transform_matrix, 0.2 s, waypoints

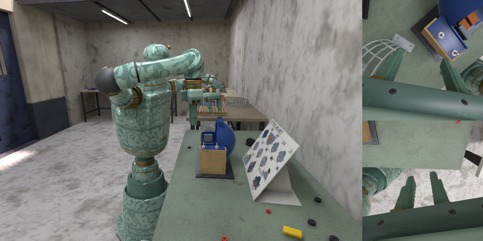R 457 -360 1130, 0 0 -100, 50 -87 0, 27. L 399 281 1037, 25 -20 -95, -62 -79 0, 67. Base. Camera 689 -1061 1327, -36 90 -26, 93 37 -2
right matrix: 0.865 0.501 0.003 0.457 0.501 -0.865 -0.003 -0.360 0.002 0.004 -1.000 1.130; gripper: 0.027
left matrix: 0.744 -0.619 0.251 0.399 -0.584 -0.786 -0.204 0.281 0.323 0.005 -0.946 1.037; gripper: 0.067
base: 0.000 0.000 0.000

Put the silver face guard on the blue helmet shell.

right matrix: 0.869 0.496 0.008 0.457 0.496 -0.869 -0.001 -0.359 0.007 0.004 -1.000 1.130
left matrix: 0.903 -0.363 0.230 0.410 -0.351 -0.932 -0.089 0.331 0.247 0.000 -0.969 1.038; gripper: 0.068
